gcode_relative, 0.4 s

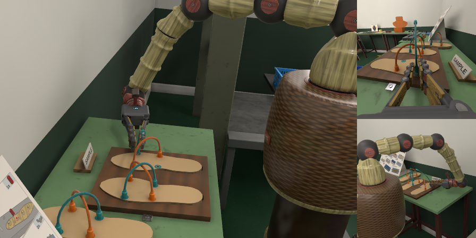R 604 0 51, -15 97 -21, 99 16 1, 12. Camera 537 1000 589, -5 -91 -41, -100 1 9

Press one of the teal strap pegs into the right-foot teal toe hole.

G91 G1 X-1.6 Y-0.1 Z-6.3 A0.0 B0.0 C0.0 S0.0
